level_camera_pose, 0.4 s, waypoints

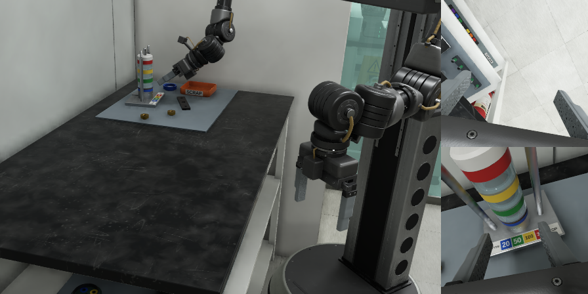R -183 476 1700, -80 59 11, 20 9 98, 61. L 212 468 809, 0 100 0, 51 0 -86, 110. Base. Camera 1348, 2 39 92, 100 -4 0
R454619675420559511520509598061 L553617452500600500551500414110 B500500500

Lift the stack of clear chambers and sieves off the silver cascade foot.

R438621677414550511512500599061
